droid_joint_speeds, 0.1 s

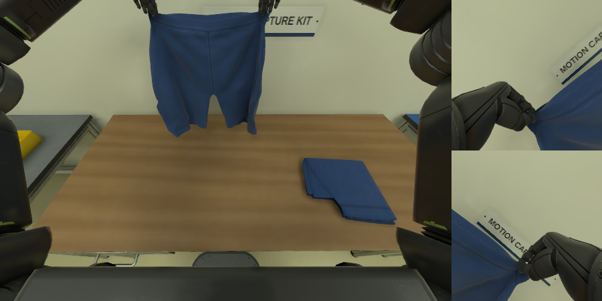R joints 125 19 -110 61 -105 51 -127, 732 -108 1347, 47 0 -88, 88 0 47, 0, tips 12 34 104, 18 43 106, 2 40 106, -10 38 102, -24 40 92. L joints 115 33 -92 64 67 -55 39, 733 216 1346, 47 0 -88, -88 0 -47, 0, tips 13 -33 104, 19 -44 106, 4 -41 106, -11 -38 103, -24 -40 92. Torso joints 776. Base. Head 0 52. Camera 131 1 1439, 62 0 -79, 0 -100 0

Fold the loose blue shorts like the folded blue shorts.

[0.00, 0.00, 0.00, 0.00, 0.00, 0.00, 0.00, 1.00, 0.000, 0.000, 0.000, 0.000, 0.000, 0.000, 0.000, 0.000, 0.000, 0.000, 0.000, 0.000, 0.000, 0.000, 0.000, 0.00, 0.00, 0.00, 0.00, 0.00, 0.00, 0.00, 1.00, 0.000, 0.000, 0.000, 0.000, 0.000, 0.000, 0.000, 0.000, 0.000, 0.000, 0.000, 0.000, 0.000, 0.000, 0.000, 0.000, 0.000, 0.000, 0.00, 0.00, 0.00]
